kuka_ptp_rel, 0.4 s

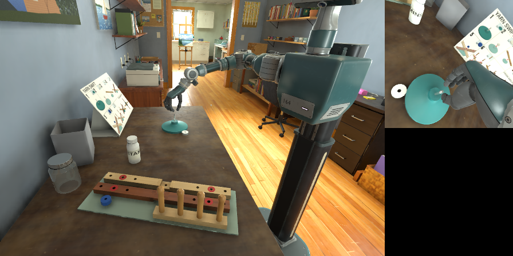R joints 93 110 -107 102 92 -40 -10, 375 -536 903, -1 0 -100, 100 0 -1, 18, tips 14 30 125, 21 59 124, 4 66 126, -12 81 122, -27 83 109. Torso joints 687. Base. Camera 712 452 1318, -37 -81 -46, -91 40 3

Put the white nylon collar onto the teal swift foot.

PTP_REL {A1 0.07, A2 0.72, A3 -0.11, A4 1.80, A5 2.69, A6 -0.65, A7 -5.85}
GRIP(41.9)
SET_thumb({thumb_x 1.4, thumb_y -14.5, thumb_z 0.8})
SET_index({index_x 0.0, index_y 19.1, index_z 1.2})
SET_middle({middle_x 0.2, middle_y 11.2, middle_z 0.8})
SET_ring({ring_x 0.0, ring_y -2.4, ring_z 0.1})
SET_little({little_x -0.1, little_y -2.6, little_z 0.1})
